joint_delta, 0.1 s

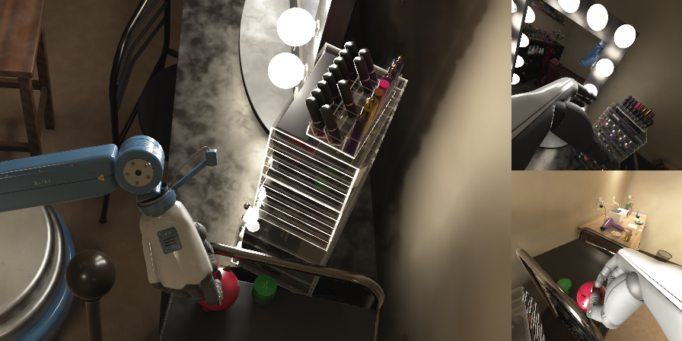R joints -3 13 -6 107 -24 -78 95, 657 -390 215, 41 9 -91, 21 -98 0, 5, tips 24 47 155, 26 83 157, 9 62 96, -14 59 85, -30 57 78. L joints -13 17 -14 140 5 -48 83, 586 87 516, 50 -78 -38, -85 -52 -6, 136, tips 21 15 175, 30 -148 177, 6 -149 178, -18 -150 173, -40 -147 146. Torso joints 672. Camera 575 -1093 1608, 9 56 -82, 99 2 12

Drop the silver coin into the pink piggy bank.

R500500500502500498499501t500499500i500501500m500501500r500500500l501501500
